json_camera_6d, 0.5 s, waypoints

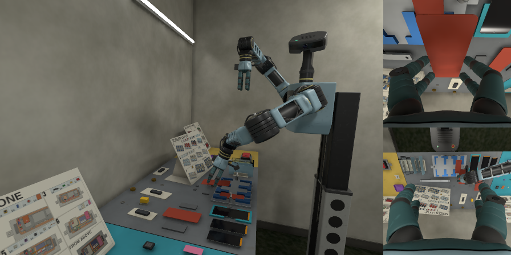R 274 -209 1091, -2 99 15, -31 14 -94, 112, tips 19 -66 131, 19 66 131, -19 66 131, -19 -66 131. L 112 268 1061, -35 91 24, -31 13 -94, 61, tips 18 37 131, 19 -39 131, -19 -33 131, -19 34 131. Base. Camera 521, 2 -99 -15
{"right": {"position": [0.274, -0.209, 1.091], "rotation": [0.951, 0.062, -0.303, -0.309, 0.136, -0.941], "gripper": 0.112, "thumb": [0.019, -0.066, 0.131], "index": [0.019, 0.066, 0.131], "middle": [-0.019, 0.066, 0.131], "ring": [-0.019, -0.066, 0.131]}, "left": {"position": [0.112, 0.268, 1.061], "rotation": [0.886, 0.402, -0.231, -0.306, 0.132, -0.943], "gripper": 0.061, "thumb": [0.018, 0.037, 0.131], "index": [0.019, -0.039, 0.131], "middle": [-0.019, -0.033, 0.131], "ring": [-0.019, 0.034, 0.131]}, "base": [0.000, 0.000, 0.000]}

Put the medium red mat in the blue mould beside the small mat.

{"right": {"position": [0.274, -0.209, 1.092], "rotation": [0.951, 0.063, -0.303, -0.309, 0.135, -0.942], "gripper": 0.112, "thumb": [0.019, -0.066, 0.131], "index": [0.019, 0.066, 0.131], "middle": [-0.019, 0.066, 0.131], "ring": [-0.019, -0.066, 0.131]}, "left": {"position": [0.217, 0.277, 1.143], "rotation": [0.887, 0.396, -0.238, -0.314, 0.138, -0.939], "gripper": 0.045, "thumb": [0.018, 0.035, 0.131], "index": [0.019, -0.035, 0.131], "middle": [-0.019, -0.033, 0.131], "ring": [-0.019, 0.033, 0.131]}, "base": [0.000, 0.000, 0.000]}
